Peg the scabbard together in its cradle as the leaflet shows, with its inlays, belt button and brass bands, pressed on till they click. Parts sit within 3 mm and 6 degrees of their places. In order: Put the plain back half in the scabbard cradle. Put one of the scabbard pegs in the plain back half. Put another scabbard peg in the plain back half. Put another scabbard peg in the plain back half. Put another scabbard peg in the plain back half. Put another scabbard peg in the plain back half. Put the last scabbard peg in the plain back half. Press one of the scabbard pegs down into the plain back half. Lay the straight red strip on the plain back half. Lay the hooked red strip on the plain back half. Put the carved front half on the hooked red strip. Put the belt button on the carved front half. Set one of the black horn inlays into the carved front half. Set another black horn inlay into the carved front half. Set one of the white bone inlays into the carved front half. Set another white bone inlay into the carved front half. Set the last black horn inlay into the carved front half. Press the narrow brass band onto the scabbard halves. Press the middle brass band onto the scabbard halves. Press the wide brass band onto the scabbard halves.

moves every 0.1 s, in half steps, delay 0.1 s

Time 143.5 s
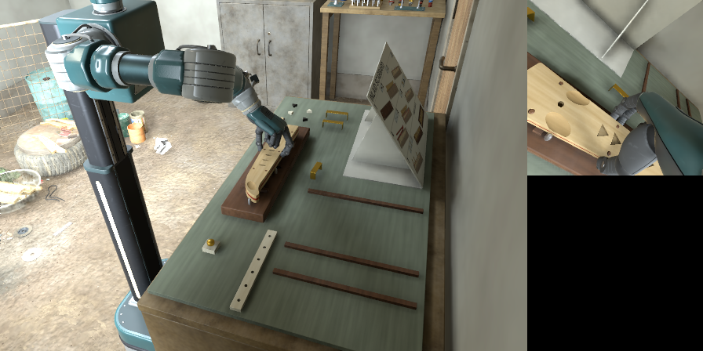C536 R502659496498600498594501465057t515507624i524579625m507579625r490543556l478542551e471575431

Rt500499500i500502500m500502500
Rt500498500i500502500m500502500
Rt500495500i500507500m500507500r500499501l500499501
Rt500495500i500509500m500509500r500498504l500500503
Rt500498500i500507500l500499504
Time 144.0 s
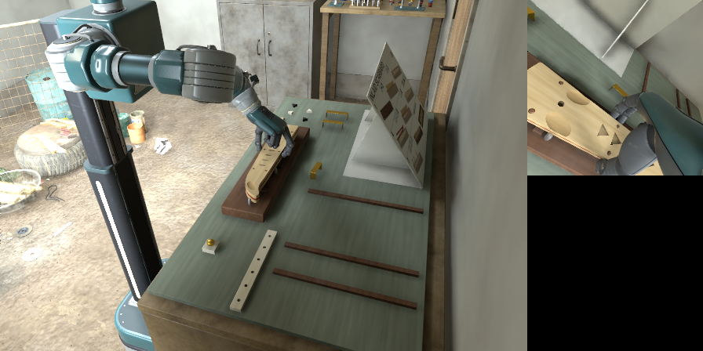C536 R502659496498600498594501465068t515503625i524586625m507586625r490542558l478541552e471575431

Rt500501500r500499507l501497504
R499498503t500502500l501498505
R499486503r500500504e499484496
R499472503r500500502e497478497
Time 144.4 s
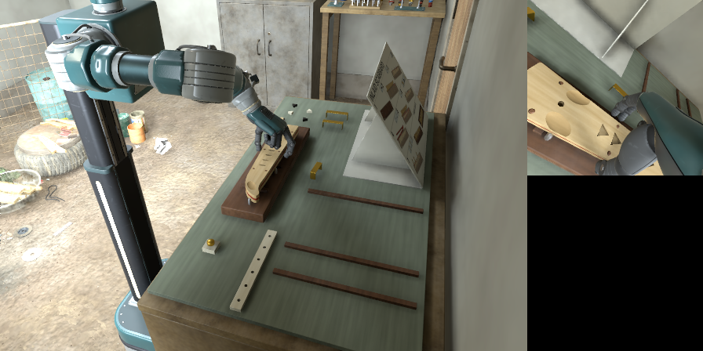C536 R502658496498600498594501465070t515503624i524589625m507589625r490541564l479539558e470574431

R499462503r500500502l500500502e495476491
R497464503e495476491
R498476501500500500500
R499492503
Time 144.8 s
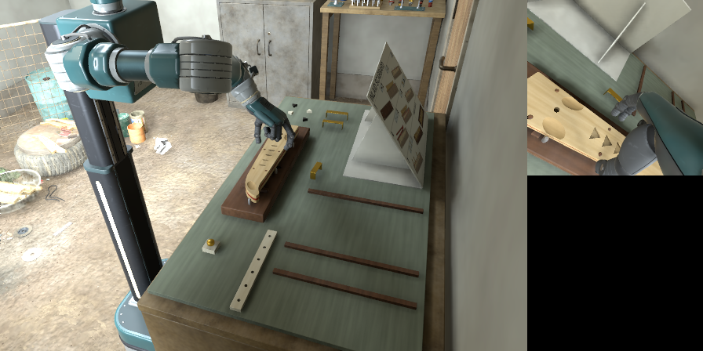C536 R502651496498600498594501465070t515504624i524589625m507589625r490541566l479539560e470570430

R499498503
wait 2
Rt500499500i499503500m499495499
Rt500494500i496508500m498478491
Rt500488500i494513500m499459469
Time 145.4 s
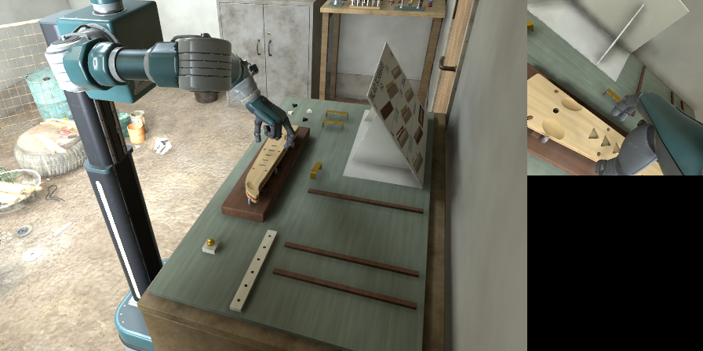C536 R502651496498600498594502465070t515503624i523591625m506586624r490541566l479539560e470570430

Rt500486499i494512499m500463455
Ri495508498m502480461
Ri497503499
Rm500499494
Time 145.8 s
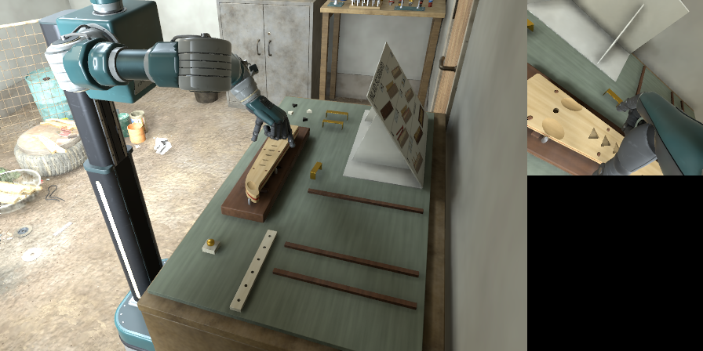C536 R502651496498600498594502465070t515489623i516604624m506544578r490541566l479539560e470570430

Rt500499500m500499498
R500496500t500507501i500497501
R498480484t500513502i500492502
R497464463t500513501i500489501
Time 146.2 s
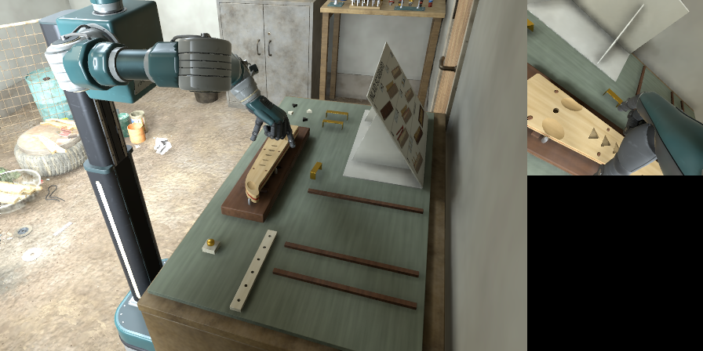C536 R502650495498600498594502465064t515493624i515602625m506543574r490541566l479539560e469569429

R490466429t500510500i500487499e453470428
R484482401502500499500t500505500i500489494e434476412
R474496388i500488486e419486400
R468504388t500500497i501489484e412496403
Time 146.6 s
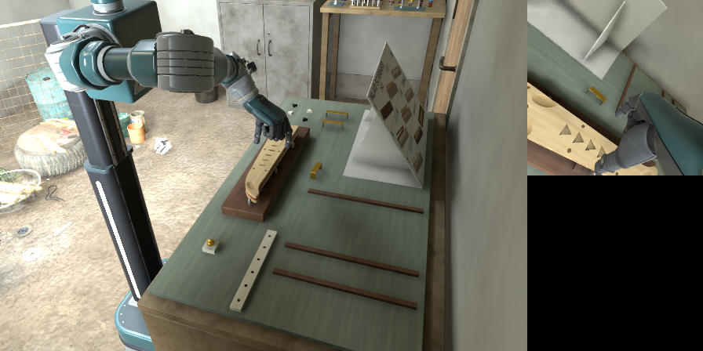C536 R499645476498600499594501465045t515504625i515584619m506543574r490541566l479539560e456564412

R463510392t500505493i501490489e406504411
R458516396500500500500t500510485i501490495e398508419
R453520400t500511484i501490499e386520419
R448520402501500497500t501510488i501495500e368540422
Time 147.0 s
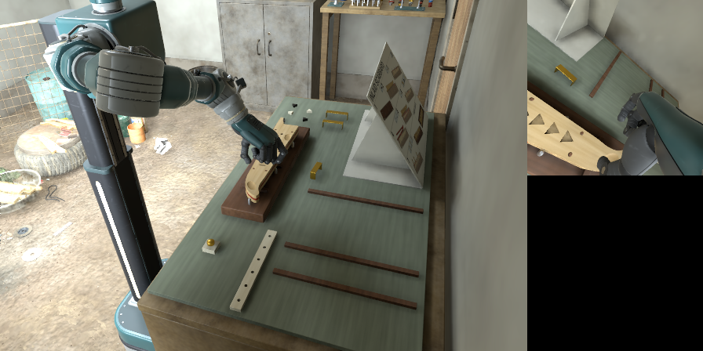C536 R492648456498600499594501465030t516512615i517572608m506543574r490541566l479539560e436566394

R442524404t501510495i500495500e357556433
R438526406t501510498e346554445
R434528412t500501499i500498499e345548463
R431530415t500504498i501493497m500500498r500500498l500500498e344542478
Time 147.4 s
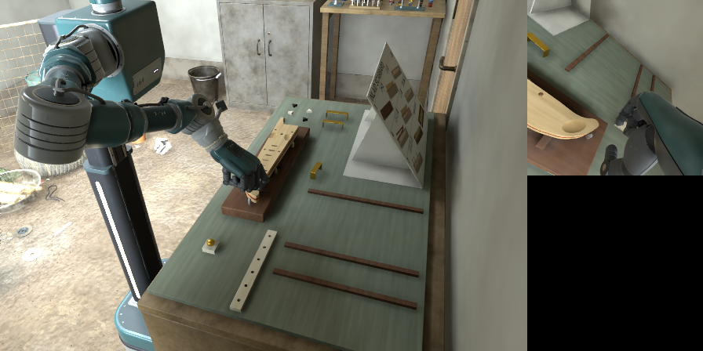C536 R480653435499600500594501465015t517524606i517566608m506543574r490541566l479539560e406576382

R427534421502500499500t500499500i500499500m500501500r500499500l501500500e344536500
R427538427t501503501i500501501m500500501e354526511
R440540444t501501501i500501501m500500501r500500501l500500501
R457538465t501507498i501494497m500500498r500501498l500500498
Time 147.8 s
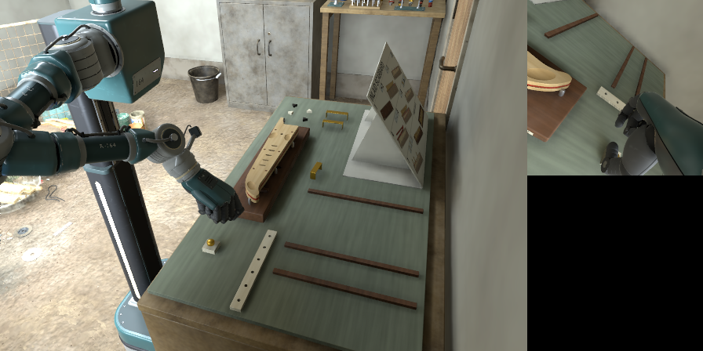C536 R466661419499600501594501465014t517525606i518565607m506543574r490540566l479539560e378582383

R480524486t500501500i499500500m500501500r500501500l499500500
Rt500501500i499503501m500500501
Rl500500501
R499498503
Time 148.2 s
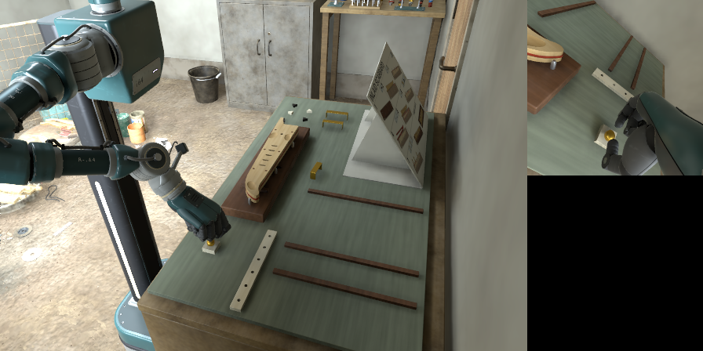C536 R462665415499600501594501466011t517528606i518565607m506544574r490541566l478539559e375582383

R498502501499502498500
R499516498
R500530496499502498500
R500530496
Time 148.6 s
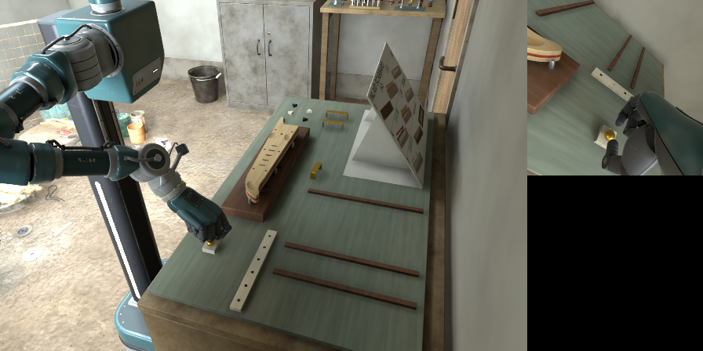C536 R462667415500600500594500465011t517528606i517566608m506543574r490541566l479539559e376583383

R499522498
R499516503
R499514503
R499510503
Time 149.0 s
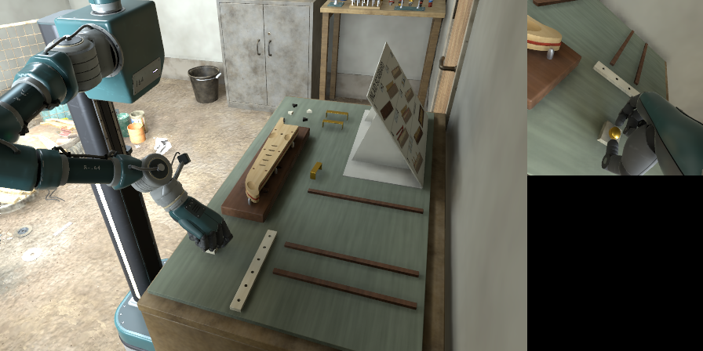C536 R462672414500600500593500464011t517528606i517566608m506543574r490541566l479539559e378583383

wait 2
R497500503
Rt500502500i500498501
Rt500505500i500496501
hold
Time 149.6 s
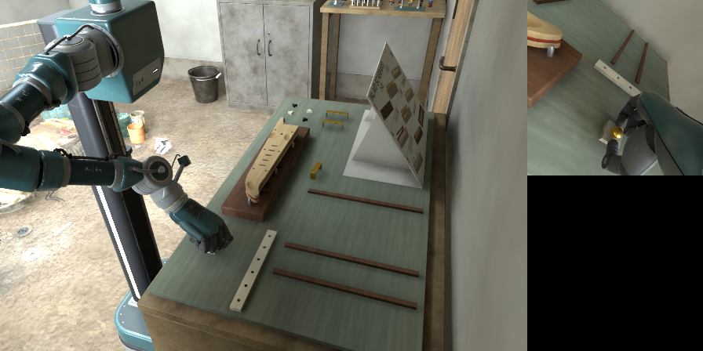C536 R462672414501600500593499464009t517530606i518565607m506543574r490541566l479539559e378583383

Ri500495500
Ri500495500
Rt500498500i500499500
Rt501501499i501498499m500500497r500500498l500500498
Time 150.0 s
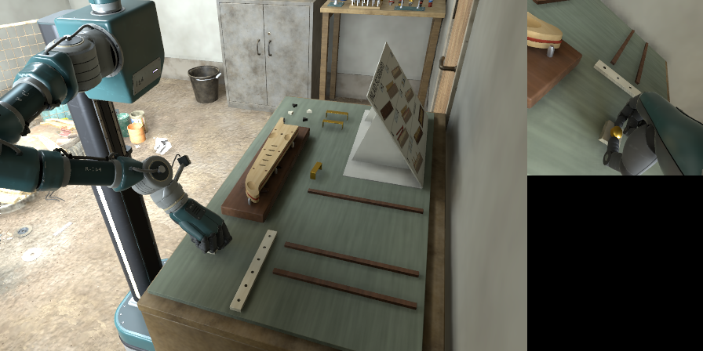C536 R462672414501600500593499464006t517531607i518561608m506543574r490541566l479539559e378583383

Rt501503498i501497498r500500497l501500497
Rt501504498i501496499m500500497
Rt500504498i500496499m500500497r500500497l501501497
Rm500500497r500500497
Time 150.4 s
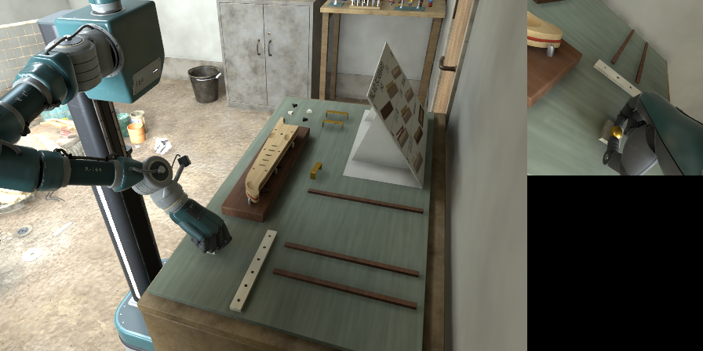C536 R462673414501600500593499464005t518532605i518561607m506543571r491541563l479540556e378583383

Ri500496499m500500497l500500498
Rm500500497r499500497l500500498
R499498503t500503499m500500497l500500498
R499490503i501495499m500500497r500501497l500501498
